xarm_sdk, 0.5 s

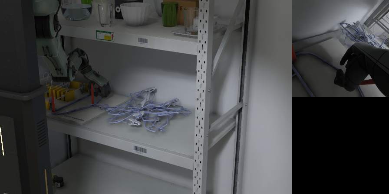R 729 167 32, 5 11 -99, 26 -96 -9, 7, tips 22 37 129, 24 75 131, 8 53 90, -14 49 79. Base. Camera -1274 -1101 901, 84 41 -35, 44 -90 -1
arm.set_servo_cartesian([729.2, 166.9, 32.5, -174.8, -4.1, 14.7])
arm.set_gripper_position(52)
arm.move_thumb(22.0, 37.5, 128.9)
arm.move_index(23.9, 74.7, 131.1)
arm.move_middle(8.2, 52.6, 89.6)
arm.move_ring(-13.6, 48.6, 79.4)
base.move(0.0, 0.0, 0.0)

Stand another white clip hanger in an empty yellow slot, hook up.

arm.set_servo_cartesian([729.3, 167.0, 77.4, -174.8, -4.1, 14.7])
arm.move_thumb(22.5, 37.1, 128.9)
arm.move_index(23.9, 74.7, 131.0)
arm.move_middle(8.2, 52.8, 89.0)
arm.move_ring(-13.6, 48.6, 79.5)
